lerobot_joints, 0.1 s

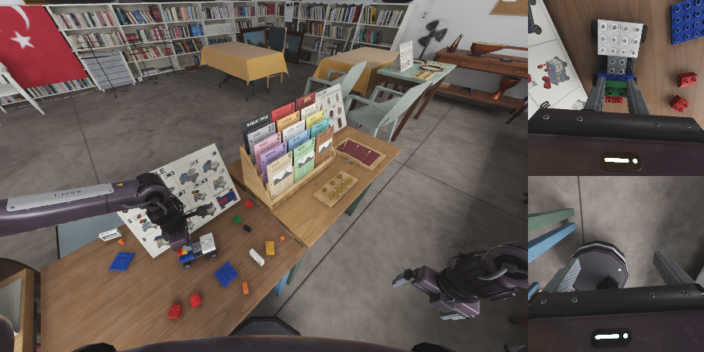R joints 62 109 -95 123 -58 -9 -39, 236 -450 104, -1 0 -100, -63 -77 0, 110. L joints 90 60 -115 111 -66 -9 -109, 403 273 96, 0 0 -100, -92 -38 0, 30. Torso joints 764. Base. Head 0 46. Camera 134 -1 717, 70 0 -72, 0 -100 0
{"right_j1.pos": 61.9, "right_j2.pos": 108.7, "right_j3.pos": -95.2, "right_j4.pos": 123.3, "right_j5.pos": -58.2, "right_j6.pos": -9.1, "right_j7.pos": -39.1, "right_grip.pos": 100, "left_j1.pos": 89.7, "left_j2.pos": 60.0, "left_j3.pos": -114.8, "left_j4.pos": 110.6, "left_j5.pos": -66.4, "left_j6.pos": -8.5, "left_j7.pos": -108.7, "left_grip.pos": 28, "t1.pos": 764.1, "forward.pos": 0.0, "left.pos": 0.0, "turn_left.pos": 0.0, "pan.pos": 0.0, "tilt.pos": 45.7}

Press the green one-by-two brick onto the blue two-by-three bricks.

{"right_j1.pos": 61.9, "right_j2.pos": 108.7, "right_j3.pos": -95.2, "right_j4.pos": 123.3, "right_j5.pos": -58.2, "right_j6.pos": -9.1, "right_j7.pos": -39.1, "right_grip.pos": 100, "left_j1.pos": 89.7, "left_j2.pos": 60.0, "left_j3.pos": -114.7, "left_j4.pos": 110.6, "left_j5.pos": -66.4, "left_j6.pos": -8.5, "left_j7.pos": -108.6, "left_grip.pos": 0, "t1.pos": 764.1, "forward.pos": 0.0, "left.pos": -0.1, "turn_left.pos": 0.0, "pan.pos": 0.1, "tilt.pos": 45.9}
